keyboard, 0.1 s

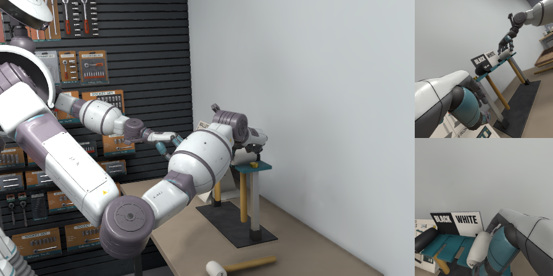R 113 384 1459, -20 73 65, 92 -9 37, 56, tips 21 6 153, 20 108 154, 9 56 79. L -132 490 1788, 54 82 -19, -78 57 26, 20, tips 22 -38 153, 30 -78 155, 6 -78 155. Base. Camera 693, -1 22 98, 100 4 0

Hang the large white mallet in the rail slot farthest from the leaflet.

L> x1
